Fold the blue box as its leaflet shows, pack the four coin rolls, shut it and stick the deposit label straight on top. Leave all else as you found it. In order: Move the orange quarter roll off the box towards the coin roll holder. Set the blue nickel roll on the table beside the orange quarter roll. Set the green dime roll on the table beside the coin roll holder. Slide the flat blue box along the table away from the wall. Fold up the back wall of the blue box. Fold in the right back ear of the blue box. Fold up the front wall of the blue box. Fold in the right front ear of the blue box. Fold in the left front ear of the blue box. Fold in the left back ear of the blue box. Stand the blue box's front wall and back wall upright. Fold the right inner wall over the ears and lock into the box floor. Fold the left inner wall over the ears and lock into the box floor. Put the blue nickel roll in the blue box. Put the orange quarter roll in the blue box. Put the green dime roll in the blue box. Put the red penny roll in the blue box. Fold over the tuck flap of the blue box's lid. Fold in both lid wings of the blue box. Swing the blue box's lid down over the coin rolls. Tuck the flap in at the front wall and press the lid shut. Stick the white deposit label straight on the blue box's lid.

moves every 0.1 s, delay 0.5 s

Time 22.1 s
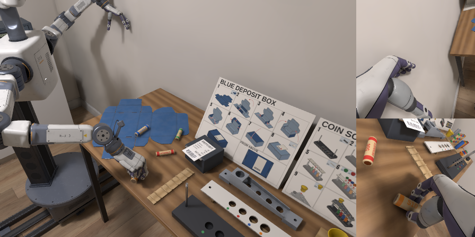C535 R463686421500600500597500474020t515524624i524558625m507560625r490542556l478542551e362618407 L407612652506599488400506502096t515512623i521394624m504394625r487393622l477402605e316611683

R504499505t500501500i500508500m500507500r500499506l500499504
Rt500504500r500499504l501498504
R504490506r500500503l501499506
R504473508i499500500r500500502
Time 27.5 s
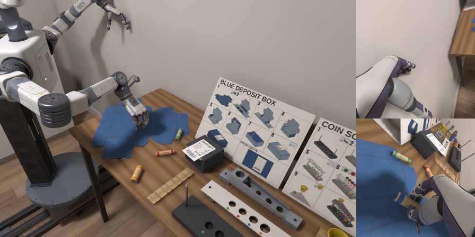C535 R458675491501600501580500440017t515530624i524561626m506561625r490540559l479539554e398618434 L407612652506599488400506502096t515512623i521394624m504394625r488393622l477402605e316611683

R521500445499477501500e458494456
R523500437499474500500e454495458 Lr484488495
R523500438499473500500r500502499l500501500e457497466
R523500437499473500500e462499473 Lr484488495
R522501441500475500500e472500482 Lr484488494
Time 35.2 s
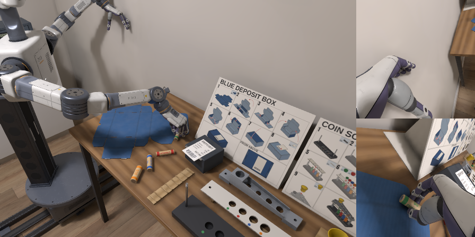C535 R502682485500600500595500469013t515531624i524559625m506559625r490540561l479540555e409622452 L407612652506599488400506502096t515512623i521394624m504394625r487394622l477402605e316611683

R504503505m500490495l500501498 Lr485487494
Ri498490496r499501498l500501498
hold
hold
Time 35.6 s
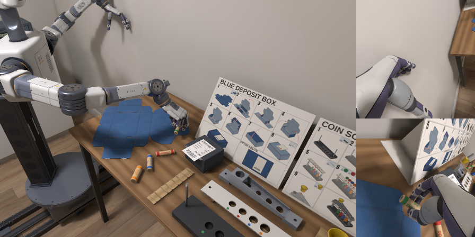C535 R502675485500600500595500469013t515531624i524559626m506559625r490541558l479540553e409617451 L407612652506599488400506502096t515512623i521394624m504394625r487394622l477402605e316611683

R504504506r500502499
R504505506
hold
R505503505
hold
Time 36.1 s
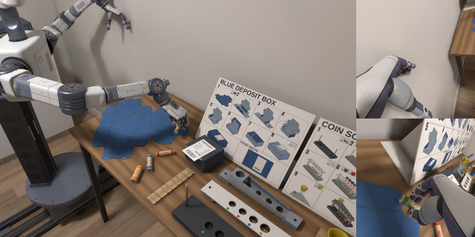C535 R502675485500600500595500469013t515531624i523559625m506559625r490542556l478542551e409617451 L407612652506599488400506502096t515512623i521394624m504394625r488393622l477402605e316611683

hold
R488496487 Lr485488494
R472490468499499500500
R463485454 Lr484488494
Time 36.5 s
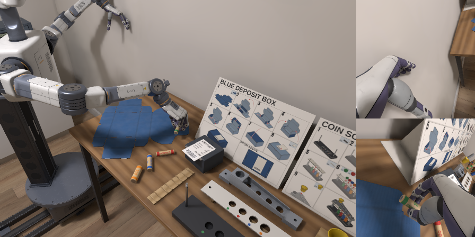C535 R502676486500600500595500469013t515531624i523559625m506559625r490543556l478542551e409618451 L407612652506599488400506502096t515512623i521394624m504394625r488393622l477402605e316611683

R463486456500499501500
R464485457t501520493
R464486457499499501500
R469489456499498501500e456495463
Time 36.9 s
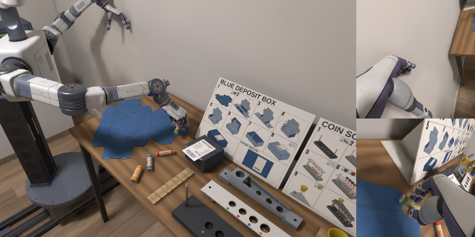C535 R499675481500600500595500469013t515531624i523559625m506559625r490543556l478542551e404616442 L407612652506599488400506502096t515512623i521394624m504394625r488393622l478402605e316611683

R476494455e459496470
R486502453e467500478
R494508451499499501500e473502484
R502515449
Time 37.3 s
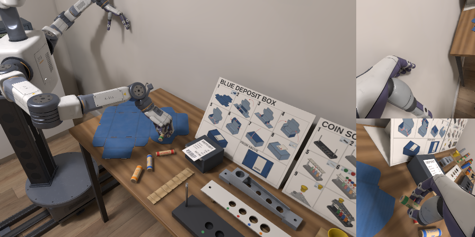C535 R480668459501600500595499470013t514531624i523559625m506559625r490543556l478542551e387614422 L407612652506599488400506502096t515512623i521394624m504394625r488393622l477402605e316611683

R508519448499499501500
R511524454
R511526463499499501500
R508529480
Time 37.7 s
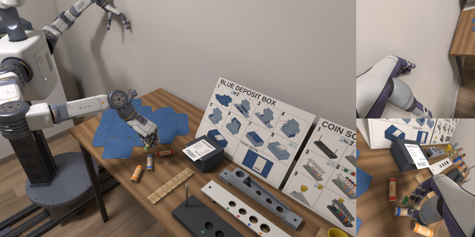C535 R472668437501600500596499472013t514531624i523559625m506559625r490543556l478542551e373614412 L407612652506599488400506502096t515512623i521394624m504394625r488393622l477402605e316611683

R506529495
R504523504
R504515506
R504507506
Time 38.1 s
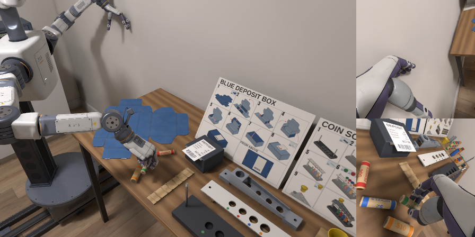C535 R473675418500600501596500473013t514531624i523559625m506559625r490543556l478542551e370617410 L407612652506599488400506502096t515512623i521394624m504394625r487393622l477402605e316611683

hold
hold
Rt501515496i499493498m499493497
Rt500505499i500497499m500497499
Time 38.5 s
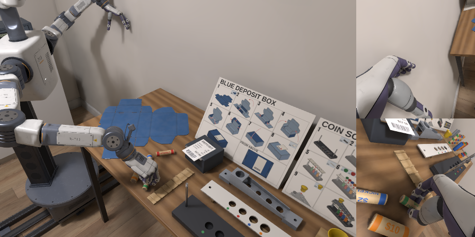C535 R474686413500600501597500474013t514531624i523559625m506559625r490543556l478542551e371619411 L407612652506599488400506502096t515512623i521394624m504394625r487393622l477402605e316611683

Rt500499500i500501500m500501500
Rt500497500i500503500m500503500
Rt500495500i500505500m500505500
Rt501493500i500508500m500508500r500498504l500498504
Rt501493500l500499503
Rt501493500i500504500m500504500r500498507l501498506
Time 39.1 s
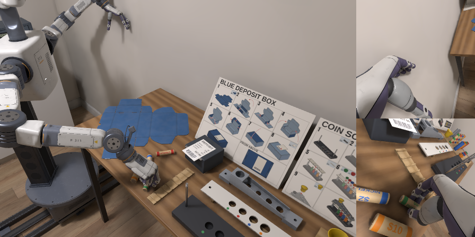C535 R474687414500600500597500474015t514530625i523560625m506560625r490543556l478542551e371620411 L407612652506599488400506502096t515512623i521394624m504394625r488393622l477402605e316611683

R504499505t501495500m500501500 Lr485489493
R504485505i501502500r500500502l500500503 Ll480477481
R503471508499499500500t500499500i501501500r500499504l500500503
R500469519499494499500t500507499i500497499m500498499r500499503l500500502e491488494
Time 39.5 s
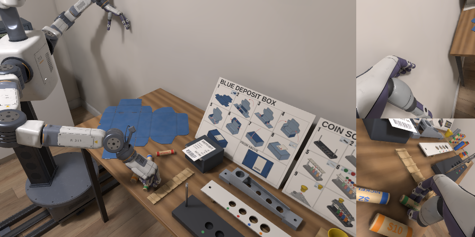C535 R474687414500600500597500474027t514525624i523567625m506568625r490542559l478540554e371620411 L407612652506599488400506502096t515512623i521394624m504394625r488393622l477402605e316611683

R495479531499487500500t500504500i500499500m500500501 Lr485487494
R492491545500481500500t500506499i499498499m500497499 Ll480477481
R489499555500476499500t500500501i500501501m500501501 Lr485487495
R486504561500474498500m500501500
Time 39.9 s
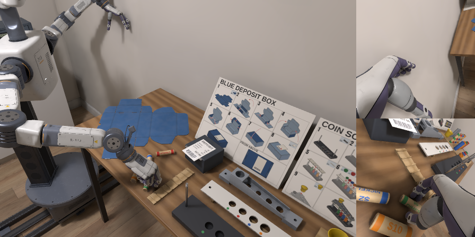C535 R474683414500600500597500474033t515521624i524569625m506568625r490541563l478540557e370618411 L407612652506599488400506502096t515512623i521394624m504394625r488395621l477402605e316611683

R486504562500473498500
R486504562500473499500
R487504561500473499500
R487505562500473499500e508499503
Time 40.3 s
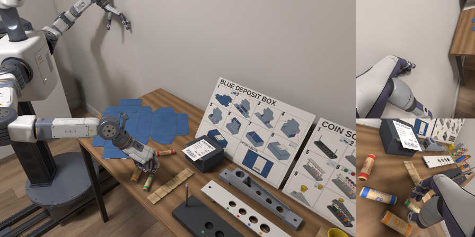C535 R469676429502600501600498498026t515526624i523567625m506567625r490540566l478539559e366616408 L407612652506599488400506502096t515512623i521394624m504394625r487394621l477401605e316611683

R488504558500475499500
R494502539500484500500
R500503518
R504502506500499501500
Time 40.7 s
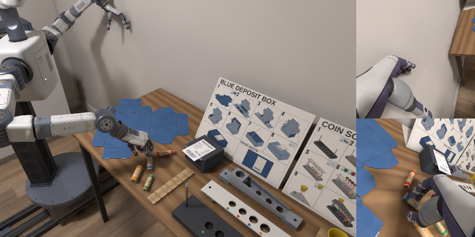C535 R463677449505600502595495531028t515525625i524568626m506569625r490540566l478539559e365617408 L407612652506599488400506502096t515512623i521394624m504394625r487393621l477401605e316611683

hold
hold
hold
L515501523499494499500r485488495
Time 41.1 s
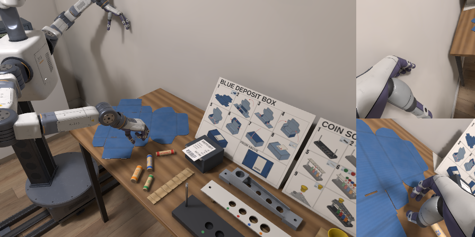C535 R457678466506600504582493557028t515525625i524568626m506569625r490540566l478539559e368617409 L407612652506599488400506502096t515512623i521394624m504394625r487393621l477401605e316611683

L519504523499496499500
L525509521499498499500
L508507507499500501500l480476481
L508507507r485485493
Lr487489494l484477480
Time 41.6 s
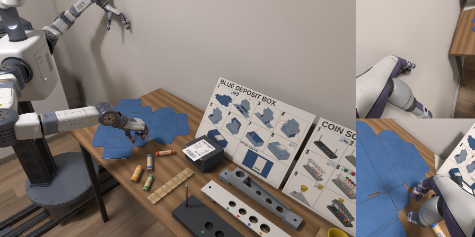C535 R457678466506600505582492557028t515525625i524568626m506569625r490540566l478539559e368617409 L407612652506599488400506502096t515512623i521394624m504394625r487393622l477401605e316611683

Lr489491495l485477479
L513505513499499502500r490491495l486477479
L513505513r492492495l487478480
L508505508r493492496l487477480
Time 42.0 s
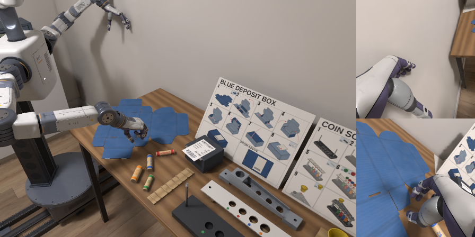C535 R457677467506600504582492557028t515525625i524568626m506569625r490540566l478539559e368617409 L407613651507599488400508504096t515512623i521394624m504394625r482390621l473399604e314610683

L500505500r494493496l488477480
L496505488499501502500r496494497
L497506477499504501500r499499499l491482482
L503509464500509500500r505505502l494488487
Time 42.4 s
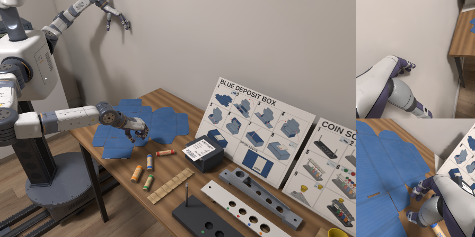C535 R457677467506600504582493557028t515525625i524568626m506569625r490540566l478539559e368617409 L407613650507599488400508504096t515512623i521394624m504394625r481390621l472399604e314610683

L509513452500513500500r508509504l497496495
L514517445501515500500r508508504l507511510
L518518443501517500500r506505502l509515513e568538493
L520519442501517499500l509513510
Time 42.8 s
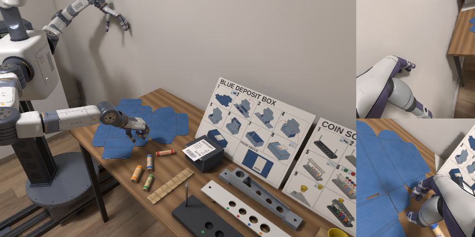C535 R458678468505600504582493557028t515525625i524568626m506569625r490540566l478539559e368617409 L405614645507599488400507505096t515512623i521394624m504394625r477383617l464382592e312608682

L519519442501517499500r502501500l504506504
L519520444501517499500
L522523447501517499500
L527526451501516499500
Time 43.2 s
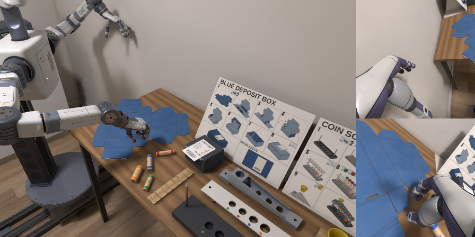C535 R458678468505600504582493557028t515525625i524568626m506569625r490540566l478539559e368617409 L410621624504599488403507525096t515512623i521394624m504394625r486392621l468390598e334621682

L529529456501516499500
L532532460501516498500
L535536465500515498500
L538538468500515498500
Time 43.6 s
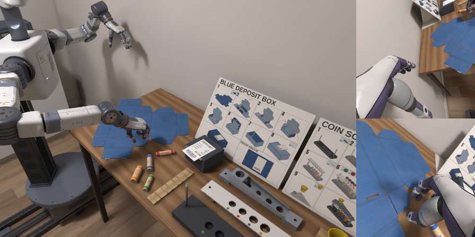C535 R458678468505600504582493557028t515525625i524568626m506569625r490540566l478539559e368617409 L417628604503599489411508545096t515512623i521394624m504394625r488393621l472395602e357631673

L539539470501515499500
L539540471501515499500
L540541471501516498500
L540541471501516498500
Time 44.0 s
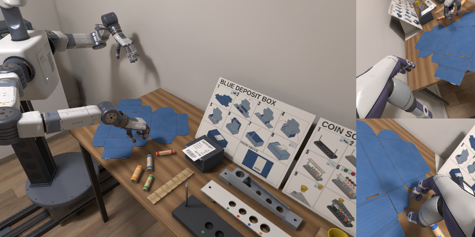C535 R458678468505600504582493557028t515525625i524568626m506569625r490540566l478539559e368617409 L430640586502599490424508564096t515512623i521394624m504394625r488393621l472395602e372640662

L540540471501515498500
L541539471501515498500
L540539471501515498500
L530529479500511499500
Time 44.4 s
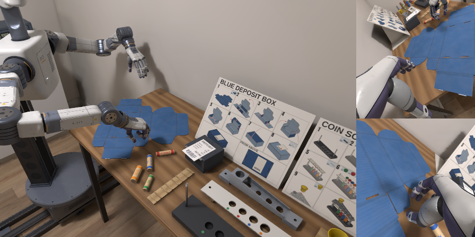C535 R458678468505600504582493557028t515525625i524568626m506569625r490540566l478539559e368617409 L448658572501600491442508581096t515512623i521394624m504394625r488393621l472395602e382647648

L515515490500506499500
hold
hold
hold
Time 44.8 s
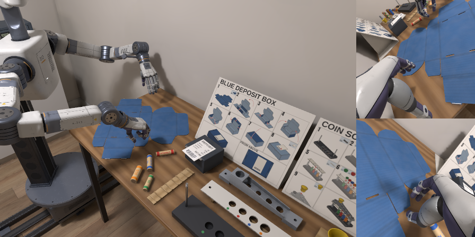C535 R458678468505600504582493557028t515525625i524568626m506569625r490540566l478539559e368617409 L464675560500600493461507592096t515512623i521394624m504394625r488393621l472395602e392649630

hold
L500500499
R498499497 L496498495500499499500
R497498495 L492496491
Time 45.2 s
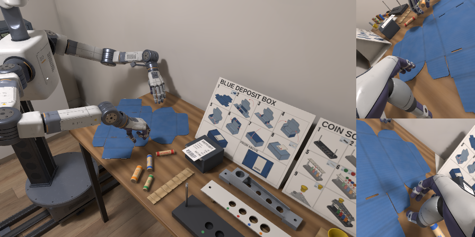C535 R458678468505600504582493557028t515525625i524568626m506569625r490540566l478539559e368617409 L468678557501600493467507594096t515512623i521394624m504394625r488393621l472395602e394649625

R497498495 L493497492501500499500
hold
hold
hold
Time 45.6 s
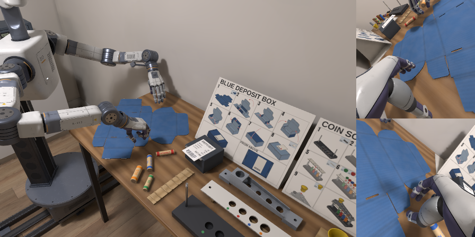C535 R458678468505600504582493557028t515525625i524568626m506569625r490540566l478539559e367617409 L468678557501600493466507594096t515512623i521394624m504394625r488393621l472395602e394650625

hold
hold
hold
R499499499
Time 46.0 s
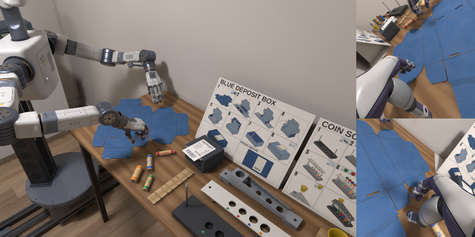C535 R457678466505600504582493557028t515525625i524568626m506569625r490540566l478539559e366617408 L465678554502600494466507594096t515512623i521394624m504394625r488393621l472395602e394650625

R498498497
R497498496
R498498497
hold
R500500500
hold
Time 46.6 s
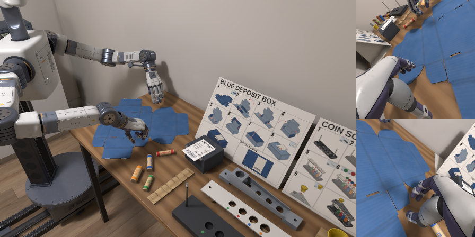C535 R457677466505600504582493557028t515525625i524568626m506569625r490540566l478539559e366617408 L466678555502600493466507594096t515512623i521394624m504394625r488393621l472395602e394650625

hold
Lt505497501i500498499m500499500
Lt532479502i501487494m500491499r500497499
Lt556448490i503477488m500479495r498486495l498496498
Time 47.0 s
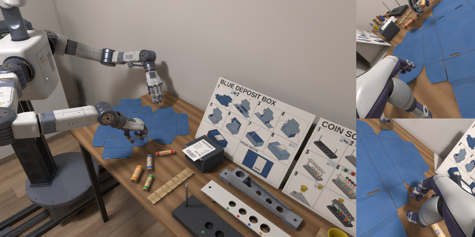C535 R457677465505600504582493557028t515525625i524568626m506569625r490540566l478539559e365617408 L466678555502600493466507594096t515512623i521394624m504394625r488393621l472395602e394650625

Lt555420470i505466476m500462483r497476489l494490493
Lt520409454m500464480r496473484l490483485
Lt487429459i503483485m500479486r497481487l490485485
Lt476460476i501493493m501491492r498490492
Lt486487494i501499499m501499498
